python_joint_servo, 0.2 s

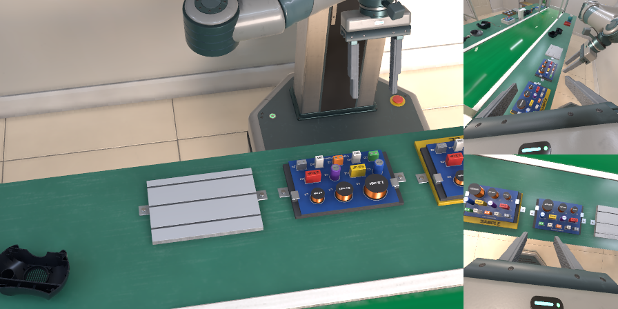R joints 84 31 -89 142 -114 100 109, 456 -105 164, 35 0 -94, 0 -100 0, 70. L joints 43 46 -14 119 -80 85 -1, 547 191 312, 19 -79 -58, -86 -42 29, 128. Torso joints 666. Base. Camera 1511 -536 1306, -63 8 -77, 15 99 -2
right.servo_j([1.470, 0.538, -1.547, 2.482, -1.988, 1.750, 1.902])
right.gripper.move(0.070)
left.servo_j([0.745, 0.808, -0.243, 2.076, -1.397, 1.488, -0.022])
left.gripper.move(0.128)
torso.move(0.666)
base.move(0.000, 0.000, 0.000)

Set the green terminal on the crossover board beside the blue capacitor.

finish()
